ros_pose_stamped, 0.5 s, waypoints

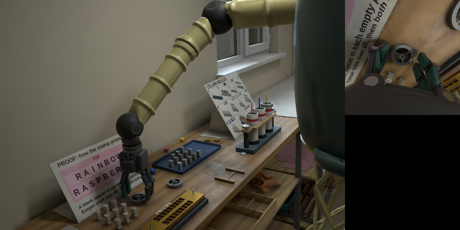R 602 310 33, 0 0 -100, -81 -59 -1, 70. Camera -252 756 558, 78 -56 -27, -60 -79 -8
pose: {position: {x: 0.6023, y: 0.3098, z: 0.0331}, orientation: {x: -0.892, y: 0.452, z: -0.001, w: 0.003}}
gripper: {position: 0.0701}

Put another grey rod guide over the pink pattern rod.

pose: {position: {x: 0.6030, y: 0.3094, z: 0.0197}, orientation: {x: -0.892, y: 0.452, z: -0.002, w: 0.004}}
gripper: {position: 0.0692}
